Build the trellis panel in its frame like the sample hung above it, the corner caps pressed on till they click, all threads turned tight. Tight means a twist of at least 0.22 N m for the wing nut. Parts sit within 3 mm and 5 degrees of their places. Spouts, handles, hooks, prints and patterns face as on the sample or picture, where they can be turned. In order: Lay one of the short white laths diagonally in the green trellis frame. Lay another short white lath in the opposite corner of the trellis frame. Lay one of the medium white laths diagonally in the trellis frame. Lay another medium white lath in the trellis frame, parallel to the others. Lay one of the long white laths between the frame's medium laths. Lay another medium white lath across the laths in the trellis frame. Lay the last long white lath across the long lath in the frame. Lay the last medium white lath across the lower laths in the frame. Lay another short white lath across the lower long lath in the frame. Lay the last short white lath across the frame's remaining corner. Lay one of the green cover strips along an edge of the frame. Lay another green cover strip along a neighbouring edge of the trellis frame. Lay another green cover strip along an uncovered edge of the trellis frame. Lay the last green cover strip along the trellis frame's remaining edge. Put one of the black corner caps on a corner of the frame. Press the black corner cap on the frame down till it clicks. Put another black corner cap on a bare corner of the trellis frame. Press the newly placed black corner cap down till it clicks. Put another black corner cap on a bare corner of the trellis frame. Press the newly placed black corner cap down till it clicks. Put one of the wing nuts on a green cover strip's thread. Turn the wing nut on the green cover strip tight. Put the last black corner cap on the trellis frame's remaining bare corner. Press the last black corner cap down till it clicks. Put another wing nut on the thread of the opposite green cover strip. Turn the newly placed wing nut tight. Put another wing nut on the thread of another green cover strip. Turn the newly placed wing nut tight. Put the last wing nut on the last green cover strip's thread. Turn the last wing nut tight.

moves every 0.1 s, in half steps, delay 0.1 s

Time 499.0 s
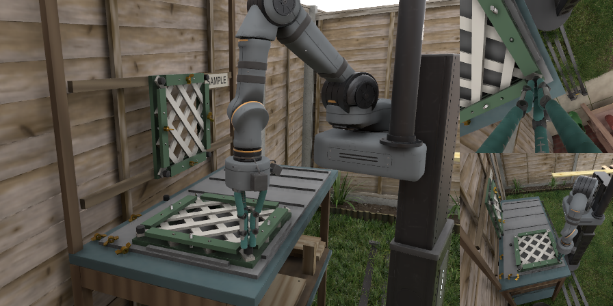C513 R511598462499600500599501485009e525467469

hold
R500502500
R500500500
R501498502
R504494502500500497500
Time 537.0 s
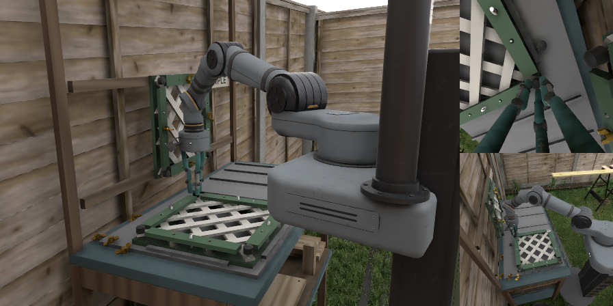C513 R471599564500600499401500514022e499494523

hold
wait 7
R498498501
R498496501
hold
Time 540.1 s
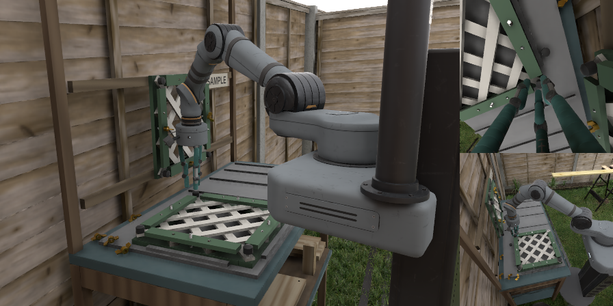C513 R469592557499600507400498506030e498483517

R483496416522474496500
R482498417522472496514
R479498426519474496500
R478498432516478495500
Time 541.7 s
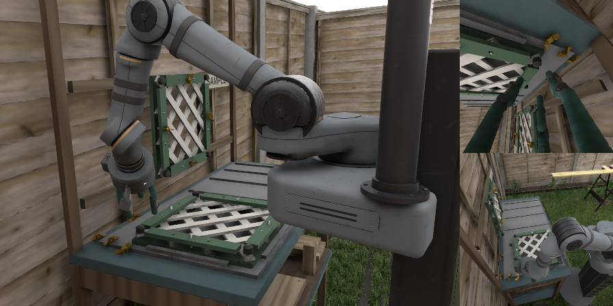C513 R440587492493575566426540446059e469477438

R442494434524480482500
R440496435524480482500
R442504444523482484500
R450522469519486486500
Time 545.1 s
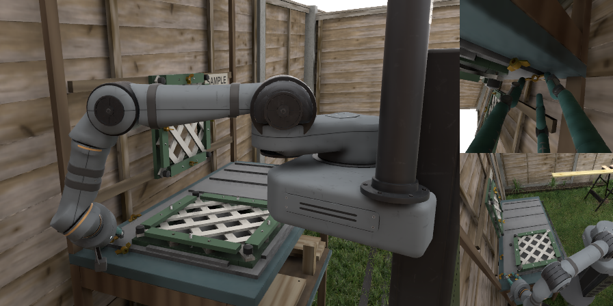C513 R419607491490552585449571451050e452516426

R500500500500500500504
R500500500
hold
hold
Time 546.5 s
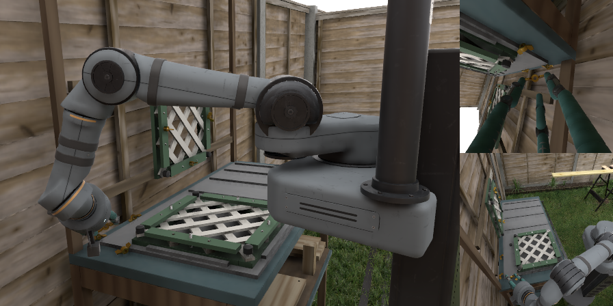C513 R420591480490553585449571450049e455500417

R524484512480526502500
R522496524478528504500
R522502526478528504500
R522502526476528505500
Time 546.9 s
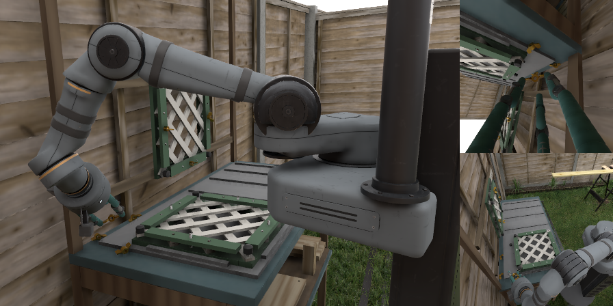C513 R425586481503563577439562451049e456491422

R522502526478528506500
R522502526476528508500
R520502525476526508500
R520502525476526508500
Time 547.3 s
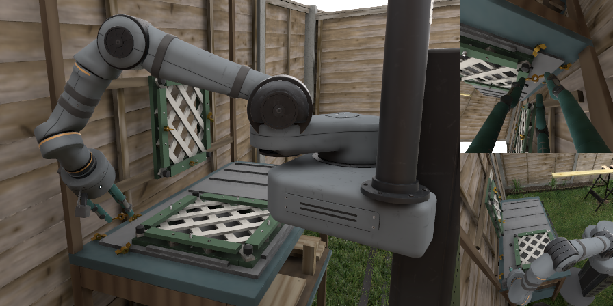C513 R429587486515576563426551456049e458487433

R520502525475526510500
R520502525475526510500
R519502523475524510500
R519502523475524513500
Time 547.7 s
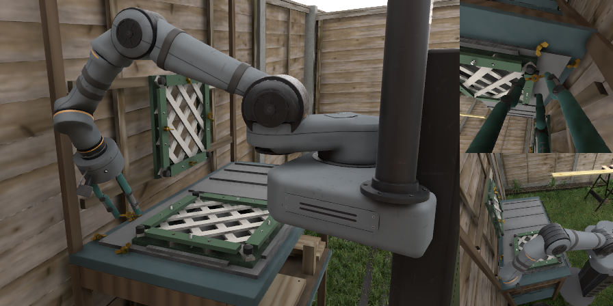C513 R434587491520587544415538464049e461483446

R518500524476524515500
R520500525476524515500
R519502523478526514500
R518502524479526515500
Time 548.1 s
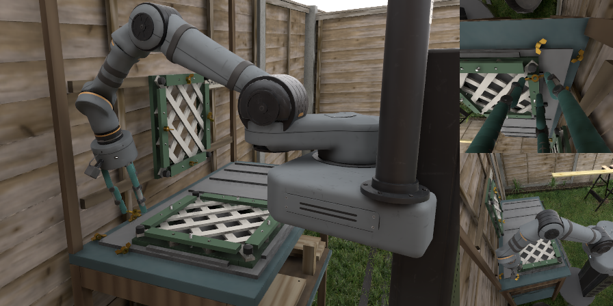C513 R438587497517596524406523475049e466479458

R516500525479524518500
R518500524479524518500
R520500525480526517500
R519500526481526519500
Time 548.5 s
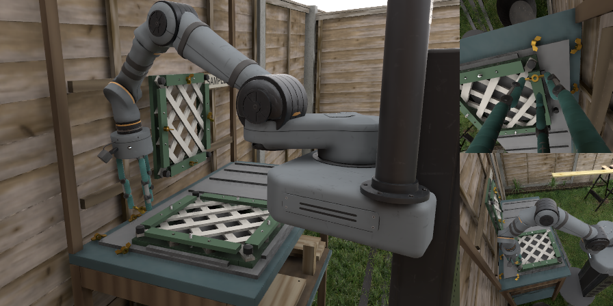C513 R442587502507600506401508491049e473476471

R518500524481526519500
R516500525483526517500
R517500527484528519500
R517500527485528521500e542504534
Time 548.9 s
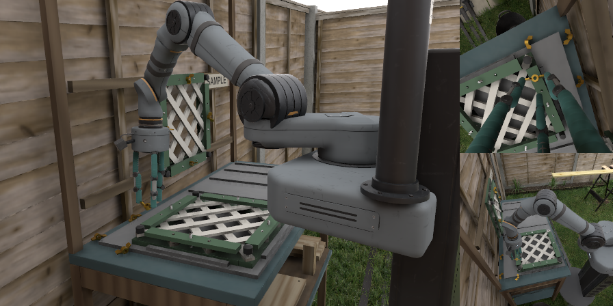C513 R446587508494599492401494511049e481475481

R517498527487528519500e541502532
R519498526489528518500e540502531
R518500529490530517500e538500529
R518500529490530517500e537506530
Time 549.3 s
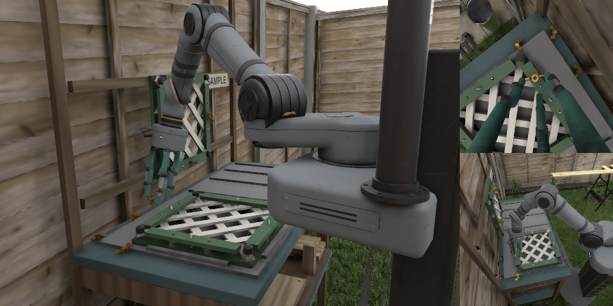C513 R450587515474596485409481536049e492475490

R520498530490530517500
R521498532491530519500
R527498540490528517500
R531500546487524517500
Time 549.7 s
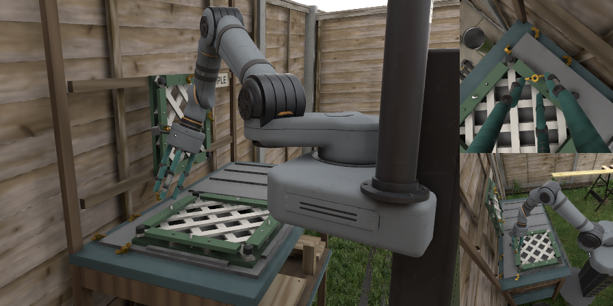C513 R454587521460591486421474555049e498476495

R530508545488514514500
R524516537490504510500
R512518521495502506500
R504516505
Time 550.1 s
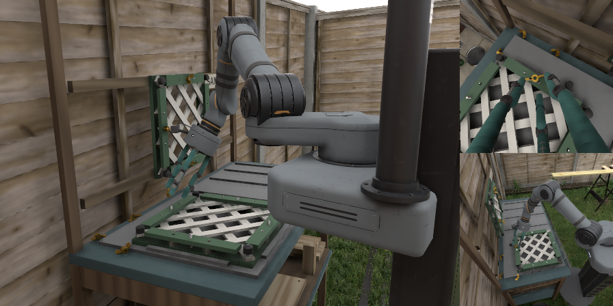C513 R460589530450585483431472566049e507481505

R500510497
hold
hold
hold
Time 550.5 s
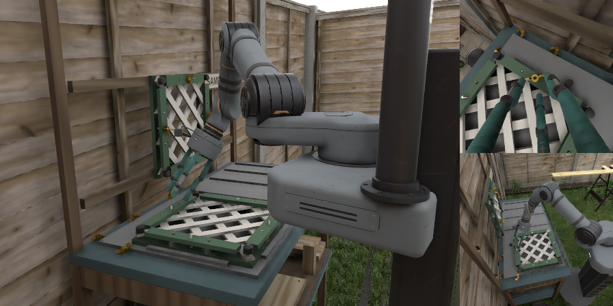C513 R460591530448584483431471567049e508483506

R499510498
R499520498
R497524500
R498522501
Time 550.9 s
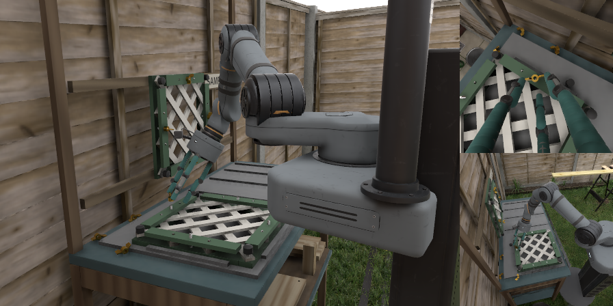C513 R460593530448584483431471567049e507485507

R500518500
R500514500
R500508500
hold
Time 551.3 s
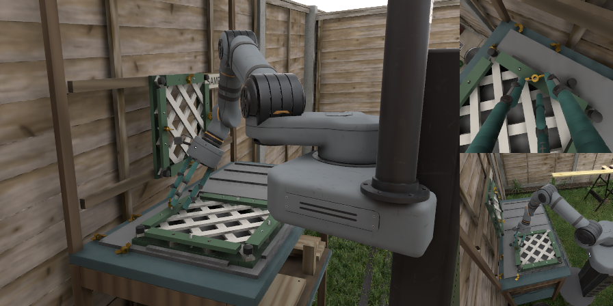C513 R460597530448584483431471567049e507488508

hold
hold
R500498500500500500512
hold
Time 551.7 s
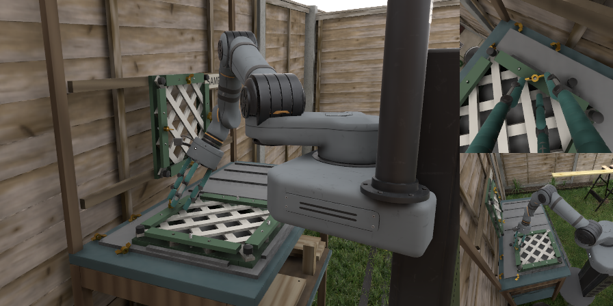C513 R460598530449584483431472567049e507489508

hold
hold
hold
hold
R502490499
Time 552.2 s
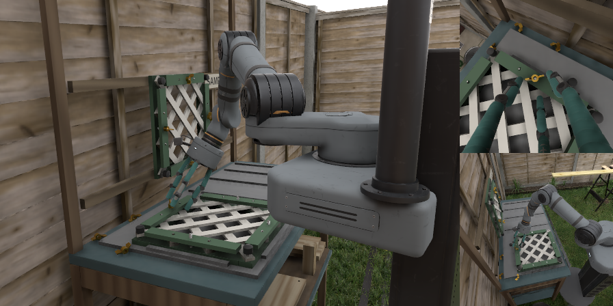C513 R460597530449584483431472567062e507488508

R504480499
R507468503502498496500
R508466504505496489496
R504478502509494481500
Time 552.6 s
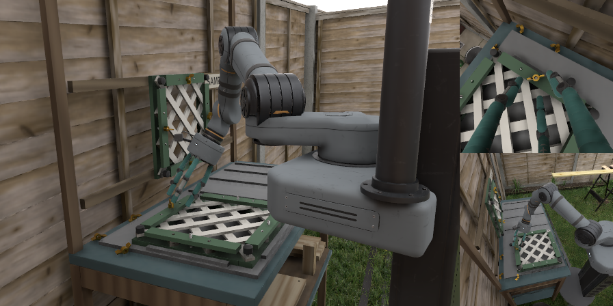C513 R461593530450585484431472566062e507485507

R502494499511492475483
R499502498513492471500
R498502501513492471477
R498502501513490471500
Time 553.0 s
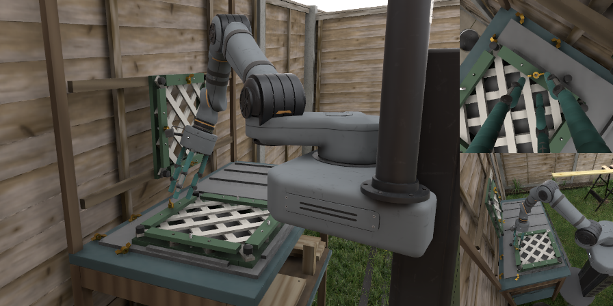C513 R462591530469594489422481560042e499478500

R498502501513490471480
R498502501513490471500
R500502500512492472473
R500506500508494477500
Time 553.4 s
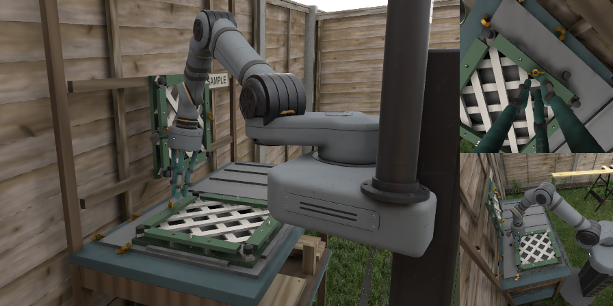C513 R461591531488599496415492553020e492478496

R500508500504496485500
R500506500503498493500
R501504502
hold
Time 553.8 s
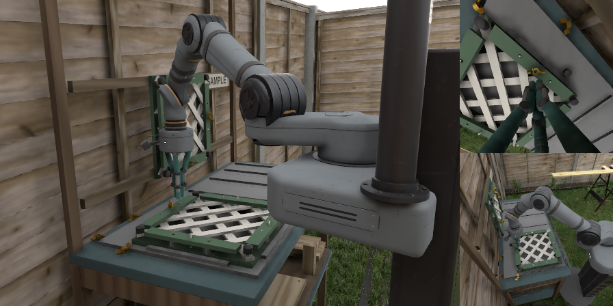C513 R461592531500600500413500550002e487480494

R500500500
hold
hold
R502506499
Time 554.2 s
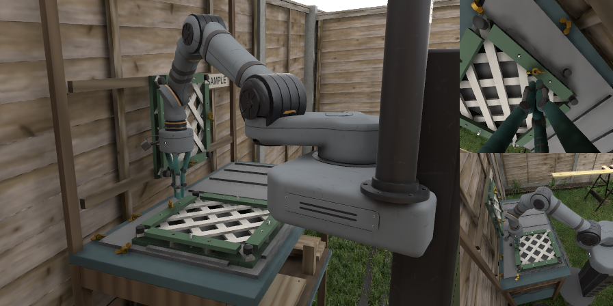C513 R461593531500600500413500550002e487480494

R502514499
R502516499
R500516500
R502510496500496500500
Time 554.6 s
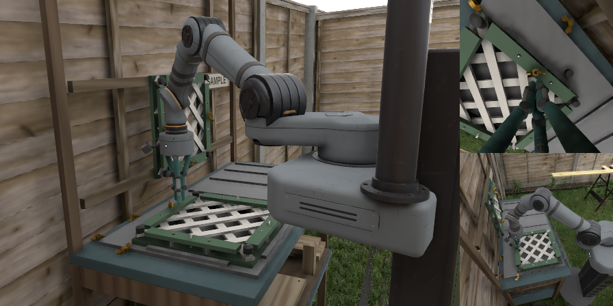C513 R462595531500600500413500550002e486481495

R502502489500490500500
R500498476500484500500
R493500466500476500500
R479502464500470500500
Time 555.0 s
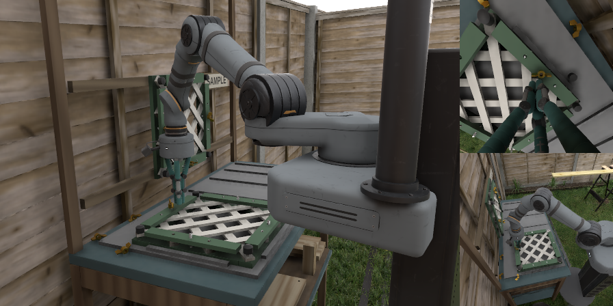C513 R462596527500600500409500541002e486481493

R464500471499466498500
R452500485497464500500
R451500504498464501500
R459502525500464503500
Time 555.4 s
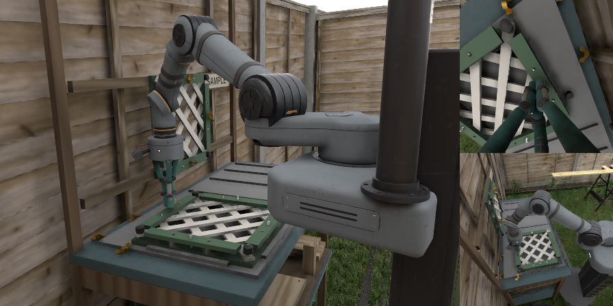C513 R453596522501600500401501516002e481481490

R471502541500464503500
R489500550501464502500
R509500553501464502500
R529500543501466502500
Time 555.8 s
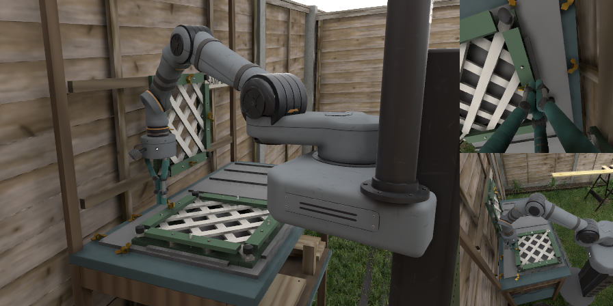C513 R449596530501600499401501489002e479486495

R543500525501466502500
R551500505501464502500
R551500485500464500500
R537500466499464498500
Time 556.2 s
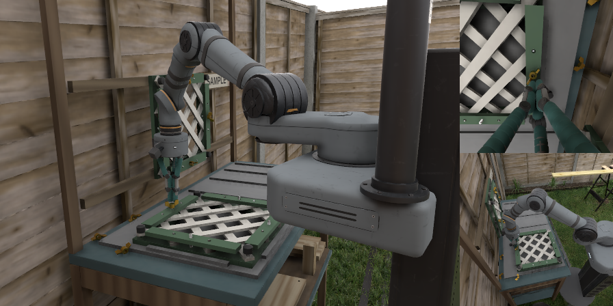C513 R458596534499600500407499463002e484484500

R518500453499466498500
R500500448499466496500
R479500454499464498500
R461502464499464498500
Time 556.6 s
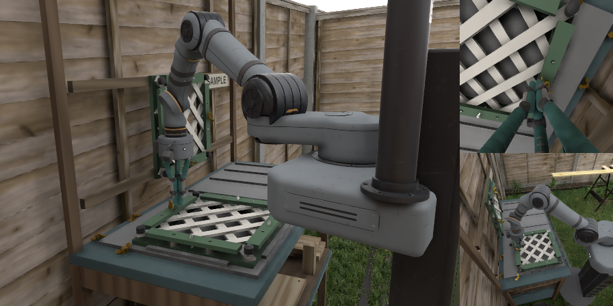C513 R461596526500600500421500439002e486478496

R452502485500464500500
R451500508498464501500
R457500529498464501500
R473500544500464503500
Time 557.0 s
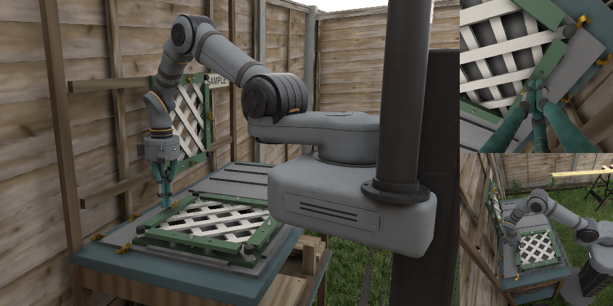C513 R451596524501600499440500420002e480480493

R494502549501466502500
R514500547501466502500
R531500539501464502500
R545500524501464502500
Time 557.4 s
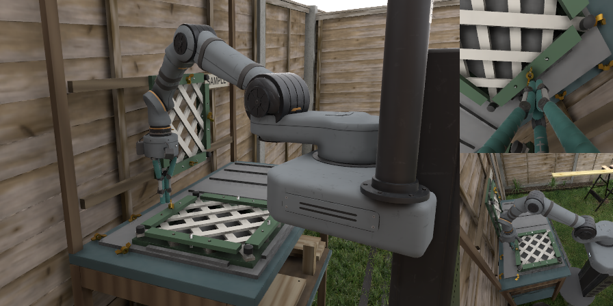C513 R451597533500600499464500407002e481485500

R551500502500466500500
R543498481500466500500
R535500463500464497500
R518500450499464498500
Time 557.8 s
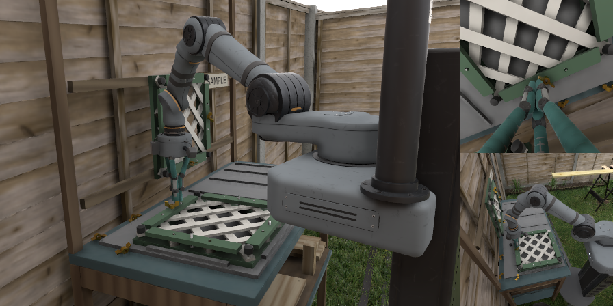C513 R460596533499600500490500400002e486480502

R498500447499464498500
R475500456499464498500
R458502469499464498500
R449502490500464500500
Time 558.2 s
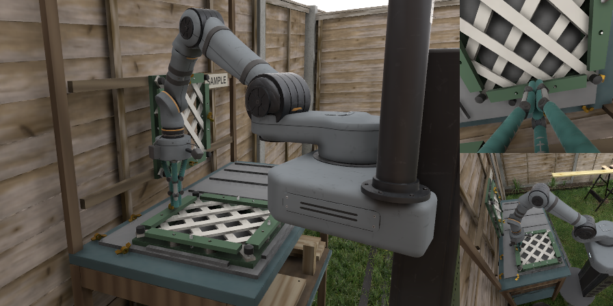C513 R459596523500600500518500402002e485476497

R450502509498466501500
R462500530498466501500
R474500546500464503500
R494500554502464503500
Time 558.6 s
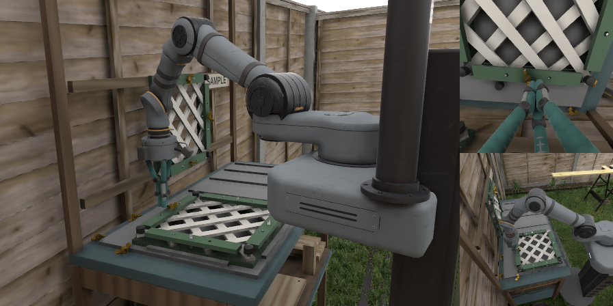C513 R450597526501600499544499410002e480481497

R516500550501464502500
R535500534501464502500
R546500519501466502500
R550500498502466499500
